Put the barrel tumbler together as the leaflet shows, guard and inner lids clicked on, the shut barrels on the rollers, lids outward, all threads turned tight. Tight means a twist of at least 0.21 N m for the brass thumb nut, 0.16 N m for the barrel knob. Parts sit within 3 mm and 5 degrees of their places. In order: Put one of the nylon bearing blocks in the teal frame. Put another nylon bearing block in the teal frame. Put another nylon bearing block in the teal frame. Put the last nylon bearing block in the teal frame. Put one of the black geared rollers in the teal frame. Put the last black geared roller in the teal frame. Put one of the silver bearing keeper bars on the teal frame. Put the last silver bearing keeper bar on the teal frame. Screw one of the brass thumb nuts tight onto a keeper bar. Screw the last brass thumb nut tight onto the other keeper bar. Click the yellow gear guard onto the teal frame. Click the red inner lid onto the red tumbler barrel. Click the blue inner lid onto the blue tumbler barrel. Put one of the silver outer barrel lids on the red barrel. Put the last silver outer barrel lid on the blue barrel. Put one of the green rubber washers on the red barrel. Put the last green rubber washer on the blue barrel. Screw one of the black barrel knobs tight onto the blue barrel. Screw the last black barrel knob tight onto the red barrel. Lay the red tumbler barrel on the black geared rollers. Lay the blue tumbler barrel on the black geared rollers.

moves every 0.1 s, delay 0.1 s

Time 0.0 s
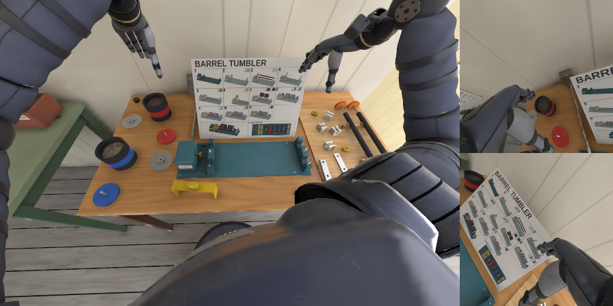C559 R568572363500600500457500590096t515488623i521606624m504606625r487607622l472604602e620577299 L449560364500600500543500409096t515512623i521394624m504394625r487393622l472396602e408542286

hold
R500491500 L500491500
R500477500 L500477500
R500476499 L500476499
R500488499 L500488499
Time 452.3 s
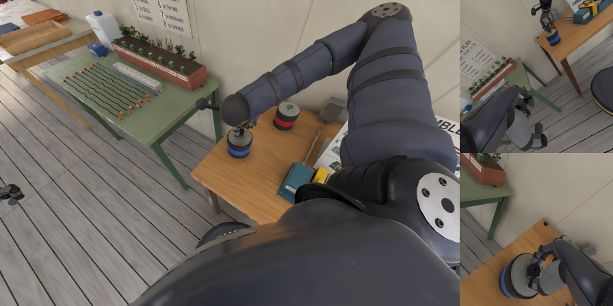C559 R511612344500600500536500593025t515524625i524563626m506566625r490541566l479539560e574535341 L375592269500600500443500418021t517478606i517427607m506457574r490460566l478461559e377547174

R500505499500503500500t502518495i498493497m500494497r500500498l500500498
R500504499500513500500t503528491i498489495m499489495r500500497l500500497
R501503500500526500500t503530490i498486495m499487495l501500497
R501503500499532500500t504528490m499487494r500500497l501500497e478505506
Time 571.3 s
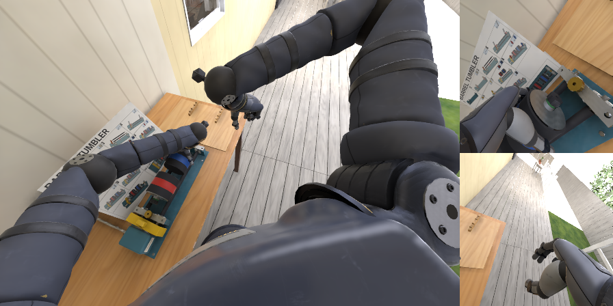C559 R513599344500600500567500574042t515518624i523575625m506575625r490540566l478539560e570527340 L444657339490596473594500465096t515514622i522391623m505395626r488395622l473400605e423581287

Lt500508495i499492495m499492496r500491496l500495497
Lt500505497i499496496m499497498r500496498l500496497
Lt500500499i499502500
Lt502499501l499496498
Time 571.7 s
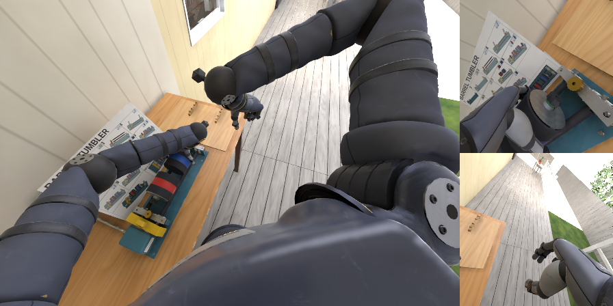C559 R513599344500600500567500574042t515518624i523575625m506575625r490540566l478539560e570527340 L445657339490596473594500465096t515520618i521384619m504386621r488386617l473395602e423582287

Lt500499501i500503502
Lm500499500
L500500500l499497498
hold
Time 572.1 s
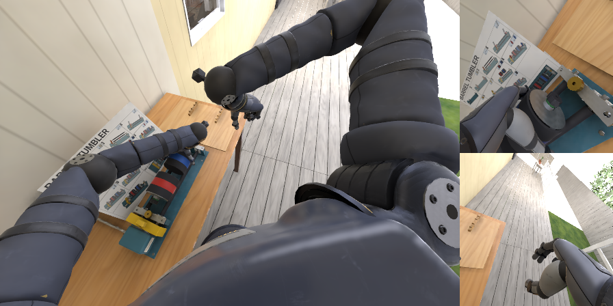C559 R513599344500600500567500574042t515518624i523575625m506575625r490540566l478539560e570527340 L445657339490596473594500465096t515519619i521388620m504388622r488387618l472392600e423582287

hold
hold
hold
hold
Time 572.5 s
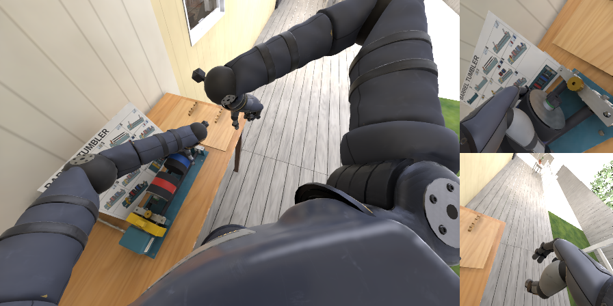C559 R513599344500600500567500574042t515518624i523575625m506575625r490540566l478539560e570527340 L445657339490596473594500465096t515519620i521388621m504387622r488387618l472390598e423582287

L499500500
hold
hold
hold
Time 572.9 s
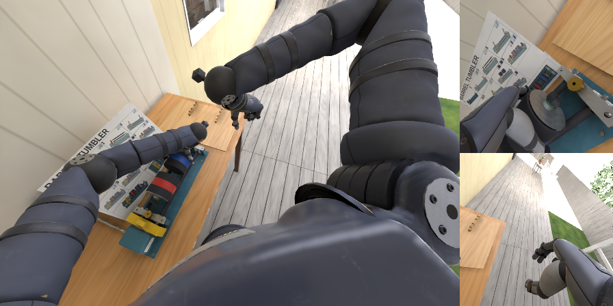C559 R513599344500600500567500574042t515518624i523575625m506575625r490540566l478539560e570527340 L444657339490596473594500465096t515519620i521388621m504387622r488387618l472390598e423582287

hold
hold
hold
L500498500
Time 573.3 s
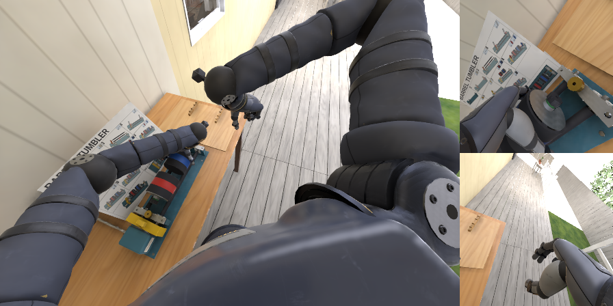C559 R513599344500600500567500574042t515518624i523575625m506575625r490540566l478539560e570527340 L444657339490596473594500465096t515519620i521388621m504387622r488387618l472390598e423582287

L500486500
L500473500
L500467500
L499467499e490481503
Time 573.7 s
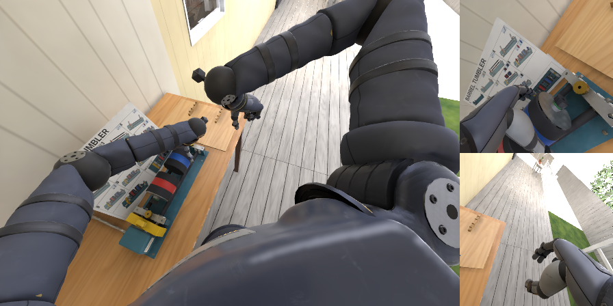C559 R513599344500600500567500574042t515518624i523575625m506575625r490540566l478539560e570527340 L444649340490596473594500465096t515519620i521388621m504387622r488387618l472390598e421579287

L496468494501502500500e482480499
L490470487502505499500e472482493
L480476475503510498500e457482482
L472482465504514497500e448474474
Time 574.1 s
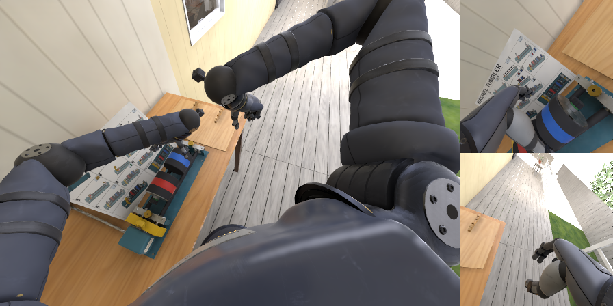C559 R513598344500600499567500574042t515518624i523575625m506575625r490540566l478539560e570526340 L441635336489596476592501460096t515519620i521388621m504387622r488387618l472390598e412571286

L468486459504516497500e447475466
L468487457504516497500e447479457
L469489458504516496500e451484450
L469490459504516496500e454485442
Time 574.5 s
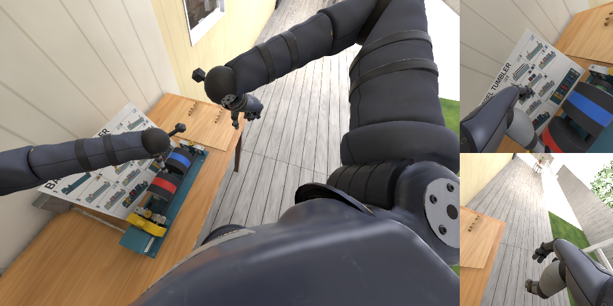C559 R513599344500600500567500574042t515518624i523575625m506575625r490540566l478539560e570526340 L428629319489598486579500439096t515519620i521388621m504387622r488387618l472390598e390561272

L468490458504516496500e457488431
L468491458504516495500e463491421
L467492458503516495500
L467491458503516495500
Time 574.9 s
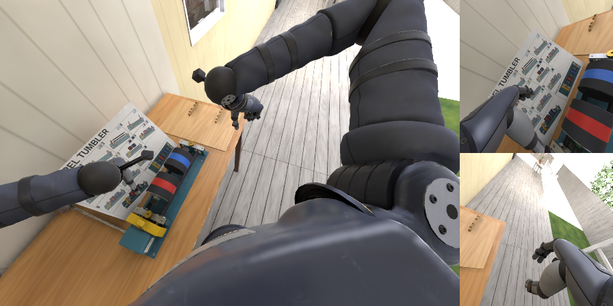C559 R513599344500600499567500574042t515518624i523575625m506575625r490540566l478539560e570527340 L414626301493600495562500421096t515519620i521388621m504387622r488387618l472390598e371556242

L468491458503514495500
L468492459502511496500
L468493459501508497500
L468493459501505498500
